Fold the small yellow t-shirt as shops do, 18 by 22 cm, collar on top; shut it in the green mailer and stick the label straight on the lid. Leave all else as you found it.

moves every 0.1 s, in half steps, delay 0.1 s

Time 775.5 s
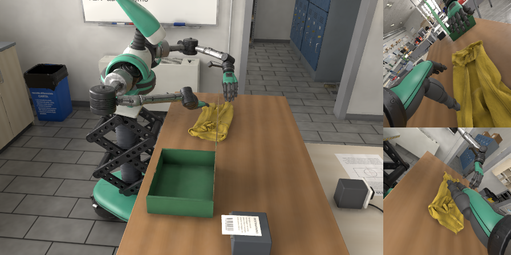C529 R504672574505598517529483594030t556604574i526643597m504654602r483644598l460623585e419621514 L547673636500597475500525597096t516512623i521395624m504393625r487393622l471395602e499631737

Rt514437539i496476521m500470520r502487512l503498504
Rt480414546i496469521m499467518r504472520l507491510
Rt442412531m500467512r504470518l510484514
Rt449441513i498485507m500480505r503478511l508488511
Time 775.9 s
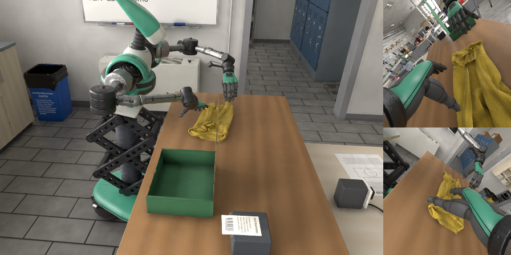C529 R504672574505598517529483594071t564533619i522616620m504622622r486625614l465617593e419621514 L547673636500597475500525597096t515512623i521395624m504393625r487393622l472395602e499631737

Rt465468499m500489502r501487505l504493505
Rl502497502
Rt493496499
Rt496500500m500498500l502497502 Lt500499500i500501500m500502500r500501500l500501500
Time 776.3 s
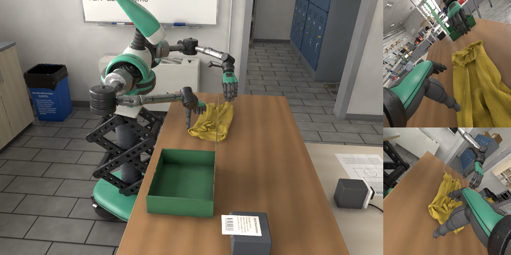C529 R504672574505598517529483594096t518488623i521606624m504607625r487607622l471605601e419621514 L547673636500597475500525597096t515512623i521395624m504393625r487393622l472395602e499631737

Rt498501500r500499500l501499501 L499500492
R501500502t499503501i500498501m500497500r500497500l500498501 L499500484500502500500t500497501i500502501m500503500r500503500l500501501
R499500504t500504501i500496501m500499500 L497500473502504499500i500499500
R499500504498500501500t500504501i500495501m500498500 L494498466502504499500t499496501i500499500m500502500
